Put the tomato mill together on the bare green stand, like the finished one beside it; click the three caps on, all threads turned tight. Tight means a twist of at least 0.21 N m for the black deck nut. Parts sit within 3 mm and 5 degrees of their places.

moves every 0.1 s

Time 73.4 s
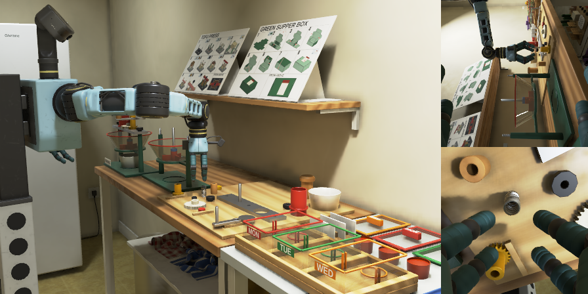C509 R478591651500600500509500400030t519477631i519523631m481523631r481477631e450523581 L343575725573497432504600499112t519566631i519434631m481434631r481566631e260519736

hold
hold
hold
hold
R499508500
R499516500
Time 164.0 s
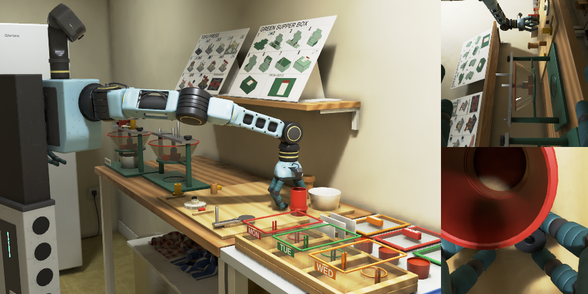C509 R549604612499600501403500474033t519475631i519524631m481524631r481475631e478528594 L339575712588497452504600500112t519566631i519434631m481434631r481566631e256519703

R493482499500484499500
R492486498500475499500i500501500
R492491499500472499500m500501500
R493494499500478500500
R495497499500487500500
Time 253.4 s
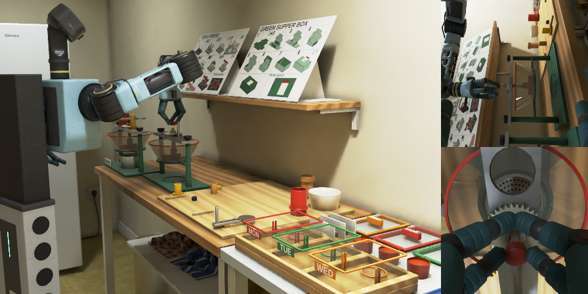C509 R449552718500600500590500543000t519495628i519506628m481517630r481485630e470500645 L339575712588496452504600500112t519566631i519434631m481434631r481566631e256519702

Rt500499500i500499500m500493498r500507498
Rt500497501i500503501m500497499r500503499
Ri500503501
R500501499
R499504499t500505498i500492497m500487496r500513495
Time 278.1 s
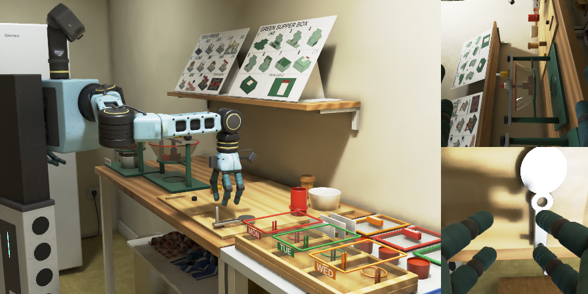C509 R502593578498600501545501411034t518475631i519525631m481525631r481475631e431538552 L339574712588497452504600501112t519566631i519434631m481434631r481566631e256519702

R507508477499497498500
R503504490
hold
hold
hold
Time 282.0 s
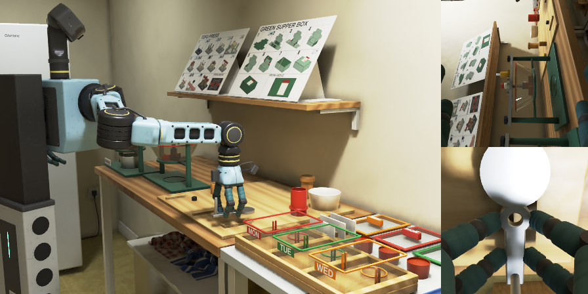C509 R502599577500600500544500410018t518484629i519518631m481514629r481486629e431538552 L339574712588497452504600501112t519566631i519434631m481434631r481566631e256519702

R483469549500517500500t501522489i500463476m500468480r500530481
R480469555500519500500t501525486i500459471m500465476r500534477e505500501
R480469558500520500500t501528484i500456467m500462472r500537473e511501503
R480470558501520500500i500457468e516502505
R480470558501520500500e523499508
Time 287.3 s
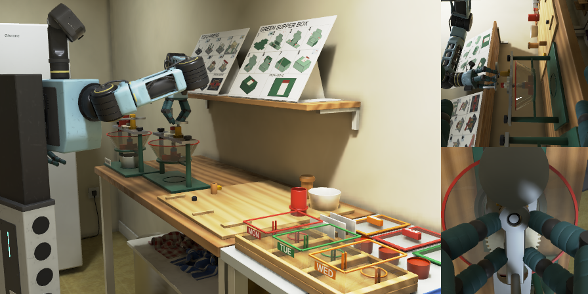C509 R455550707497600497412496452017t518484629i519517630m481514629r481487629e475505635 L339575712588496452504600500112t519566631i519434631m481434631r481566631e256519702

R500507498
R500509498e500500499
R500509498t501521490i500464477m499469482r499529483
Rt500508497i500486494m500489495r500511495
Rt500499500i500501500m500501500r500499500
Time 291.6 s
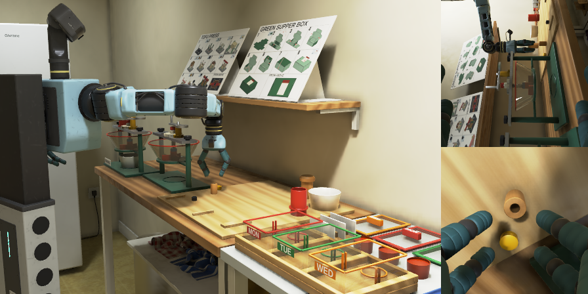C509 R491592665500600500400500509035t518474631i519526631m481526631r481474631e476525591 L339575712588497452504600500112t519566631i519434631m481434631r481566631e256519702

R499520502
R499520501
R500519501
R500516500
R499511499
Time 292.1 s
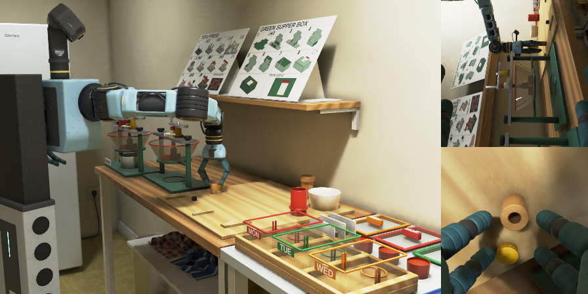C509 R491600666500600500400500509035t518474631i519526631m481526631r481474631e477527593 L339575712588497452504600500112t519566631i519434631m481434631r481566631e256519702

R499505499
hold
Rt500505500i500495500m500495500r500504500
hold
Rt500505500i500495500m500495500r500504500
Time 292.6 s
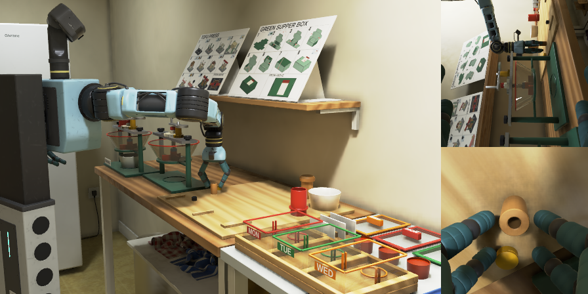C509 R491602666500600500400500509029t518478631i519523631m481523631r481476631e477527593 L339575712588497452504600500112t519566631i519434631m481434631r481566631e256519702

Rt500505500i500495500m500495500r500504500
Rt500505500i500495500m500495500r500504500
Rt500505500i500495500m500495500r500504500
Rt501500500i500501500m500495500r500504500
Rt500499500m500495500r500504501
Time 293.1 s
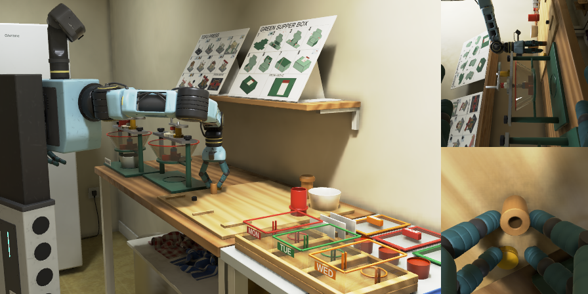C509 R491602666500600500400500509021t519482632i519520632m481516631r481481631e477527593 L339575712588497452504600500112t519566631i519434631m481434631r481566631e256519702

Rm500495500r500504501
Ri500499500m500495500r500504500
Rm500495500r500506500
Rm500495500r500506500
Rm500495500r500505500
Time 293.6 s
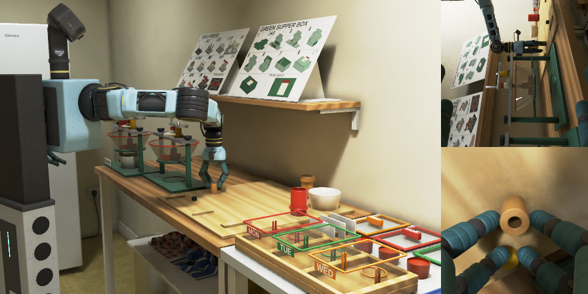C509 R491602666500600500400500509023t518481632i519520631m481509631r481488631e477527593 L339575712588497452504600500112t519566631i519434631m481434631r481566631e256519702

Rm500495500r500506500
Rr500506500
Rt500504499i500495499m500496499r500504499
Rt500510497i500486495m500488494r500512494
Rt500515494i500478491m500480488r500519489
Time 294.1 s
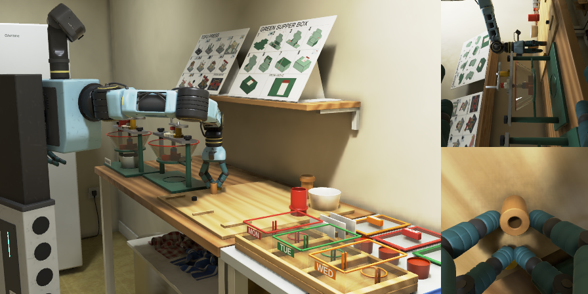C509 R491602666500600500400500509020t518483631i519519631m481505631r481493631e477527593 L339575712588497452504600500112t519566631i519434631m481434631r481566631e256519702

Rt500516493i500476489m500478486r500521487
Rt500515494
hold
Rm500479488
Rt500509497i500483493m500485492r500514492
Rt500505499i500488496m500491496r500509496
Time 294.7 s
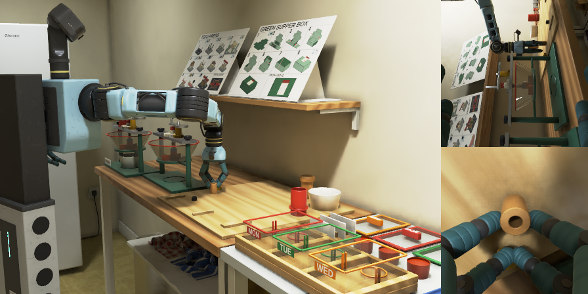C509 R491602666500600500400500509018t518484630i519518631m481504631r481493631e477527593 L339575712588497452504600500112t519566631i519434631m481434631r481566631e256519702

hold
Rt500506498
R499499500i500489496m500490495
hold
hold
R500490501
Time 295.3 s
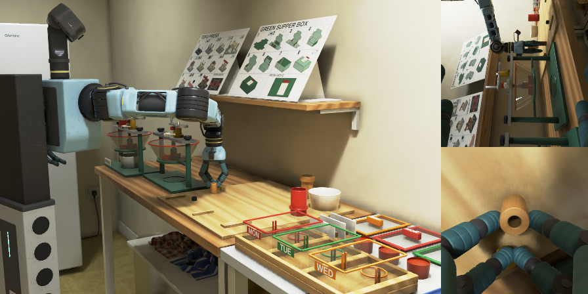C509 R491601666500600500400500509018t518483631i519518631m481505631r481493631e477527593 L339575712588497452504600500112t519566631i519434631m481434631r481566631e256519702

R500480504e500493502
R500466511e502489508
R501457520e505487516
R501450528e506484522
R499447532t500508498i500488496m500489495r500511495
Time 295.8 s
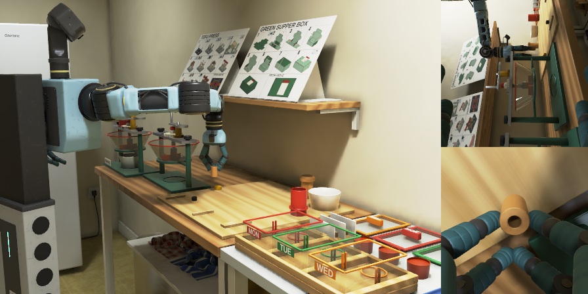C509 R492585674500600501400500509018t518483631i519518631m481505631r481493631e478523597 L339575712588497452504600500112t519566631i519434631m481434631r481566631e256519703

R496446534t500509497i500485495m500487494r500513494
R492447535t500510496i500484494m500486492r500514493
R487449536500499500500t500511496i500483494m500485492r500515492
R482451537t500512495i500481492m500483490r500517491
R477453537t500512495i500480491m500482490r500518490
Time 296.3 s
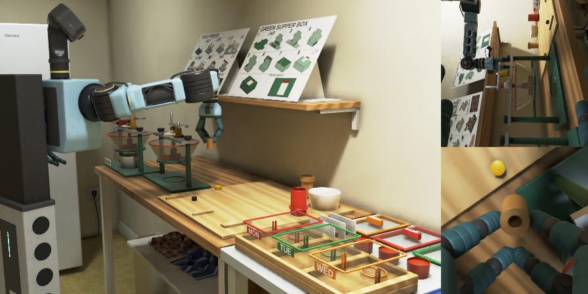C509 R487563689500600500400500508017t518484630i519518631m481504631r481493631e480515612 L339575712588497452504600500112t519566631i519434631m481434631r481566631e256519702

R473455537t500513495i500478491m500481489r500519490
R470457536t500511496i500480492m500483491r500517491
R467459536t500510497i500483493m500485492r500515492e490476539
R464461535t500508498i500485495m500487494r500513494
R461462534t500510496i500483493m500485492r500515492
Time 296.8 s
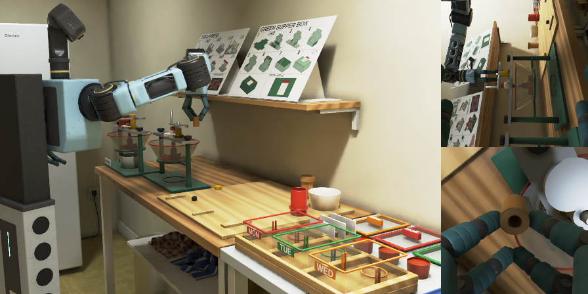C509 R473545706500600500400500508018t518483631i519518631m481504631r481493631e477505629 L339575712588496452504600500112t519566631i519434631m481434631r481566631e256519702

R458464532t500512495i500481492m500483490r500517491
R457466530t500510496i500483493m500485492r500515492
R456467528500501500500t500511496i500481492m500483490r500517491
R457471525t500513495i500478491m500481489r500519490
R466484519t500514494i500476489m500479487r500521488
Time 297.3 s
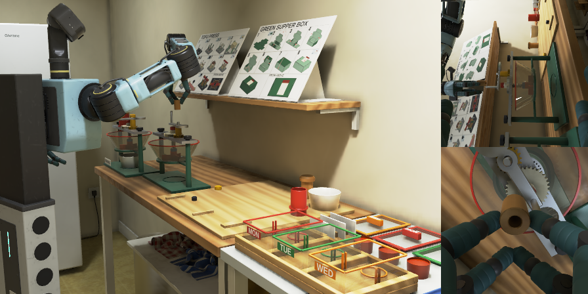C509 R455531719501600499400501509017t518484631i519517631m481504631r481493631e468497645 L339575712588496452504600500112t519566631i519434631m481434631r481566631e256519702

R477497512
R489503505
Rt500509497i500483493m500486492r500515492
Rt500505499i500489496m500491496r500509496
R500500498
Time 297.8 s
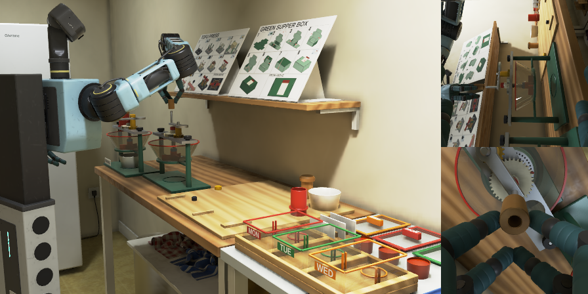C509 R450531721500600500400500509018t518483631i519518631m481504631r481493631e465496649 L339575712588496452504600500112t519566631i519434631m481434631r481566631e256519702

Rt500506498
hold
R501502499
R501504499500500501500
hold
hold
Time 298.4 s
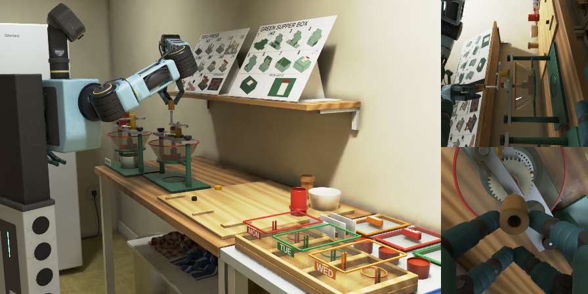C509 R450532721500600500400500509018t518483631i519518631m481505631r481493631e466496648 L339575712588496452504600500112t519566631i519434631m481434631r481566631e256519702

R500502498
R500504498
R500505498
R500505499
R500506499
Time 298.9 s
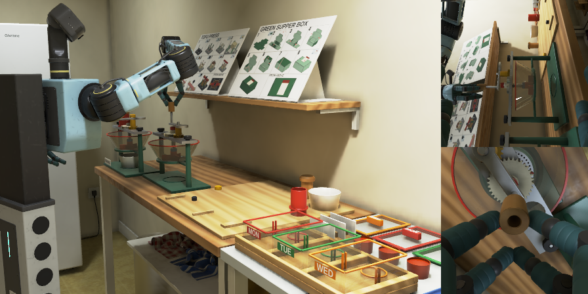C509 R450534721500600500400500509018t518483631i519518631m481505631r481493631e466497648 L339575712588496452504600500112t519566631i519434631m481434631r481566631e256519702

R500506498
R500504498
hold
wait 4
R500499497
hold
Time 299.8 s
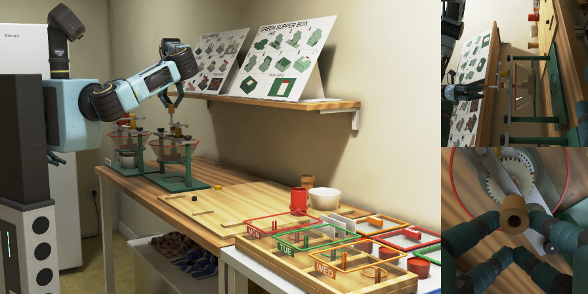C509 R450536721499600500400500509018t518483631i519518631m481505631r481493631e467498648 L339575712588496452504600500112t519566631i519434631m481434631r481566631e256519702

hold
hold
R501507499
R501514499
R501521498
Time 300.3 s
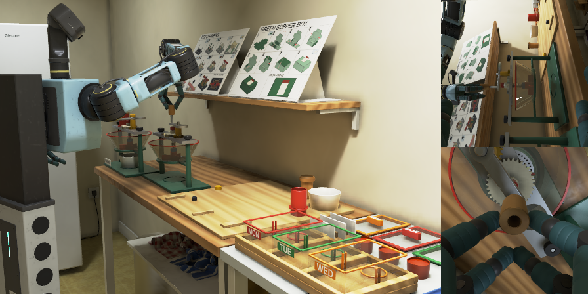C509 R450538721499600500400500509018t518483631i519518631m481505631r481493631e467498648 L339575712588496452504600500112t519566631i519434631m481434631r481566631e256519702

R500521498
R500518498
R500513498t500505499i500492498m500493497r500507497
Rt500502499i500497499m500497499r500502499
Rt500499500i500501500m500501500r500499500
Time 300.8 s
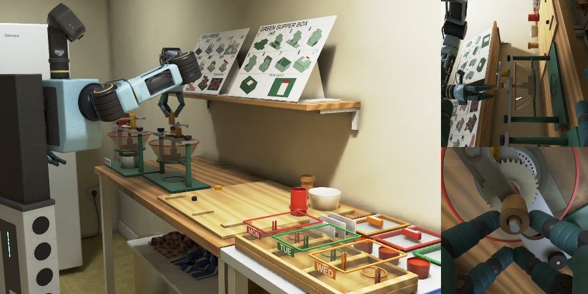C509 R450545721499600500400500509019t518483631i519518631m481505631r481493631e469501647 L339575712588496452504600500112t519566631i519434631m481434631r481566631e256519702

Rt500497500i500503500m500503500r500497500
Rt500495500i500505500m500505500r500495500
Rt500489500i500511500m500519500r500484500
Rt500493500i500507500
Rt500498500i500502500
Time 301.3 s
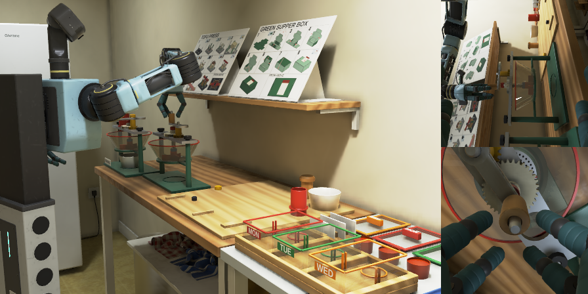C509 R450545721499600500400499509038t518473631i519527631m481519632r481480631e469501647 L339575712588496452504600500112t519566631i519434631m481434631r481566631e256519702

Ri500498500
hold
hold
hold
R500489498
R500480496500501500500t500501500i500498500m500498500r500501500
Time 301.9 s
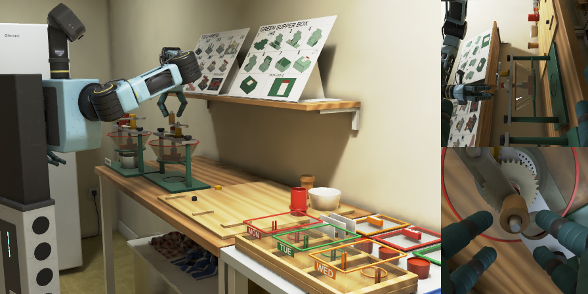C509 R450543721499600499400500509034t518475631i519525631m481525631r481475631e469501647 L339575712588496452504600500112t519566631i519434631m481434631r481566631e256519702

R500475486499504500500t500505499i500492498m500492498r500508498
R499478473497507500500t500501500i500499500m500499500r500501500
R501490456494512501500t500506499i500491498m500491498r500509498e509492471
R503502442492516502500t500500501i500502501m500502501r500498501
R506513435490518503500
